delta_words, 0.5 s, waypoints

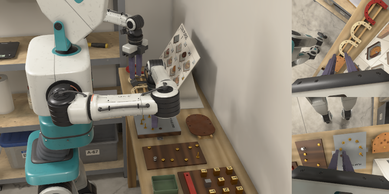R 41 898 1242, 0 100 0, 11 0 99, 17. L -45 830 1534, 0 100 0, 63 0 78, 34. Base. Camera 957, 0 53 85, 100 0 0

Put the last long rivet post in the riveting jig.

R right 149 up 14 near 136 tipaway 0 L right 0 B500500500
